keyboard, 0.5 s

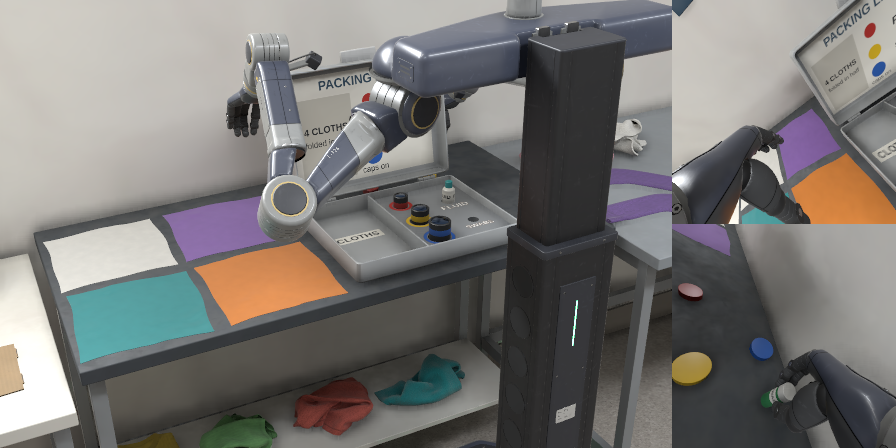R 231 871 2211, 0 100 0, -94 0 34, 16, tips 15 31 124, 23 63 125, 6 62 125, -9 41 58, -21 41 52. L -172 631 1638, 0 100 0, 43 0 -90, 96, tips 15 12 123, 21 -106 124, 4 -106 125, -13 -107 122, -28 -104 102. Base. Camera 924, -2 45 89, 100 3 0

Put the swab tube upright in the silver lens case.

R> d17 r43 s14 x15 ring -1 1 -1 little 0 1 -1
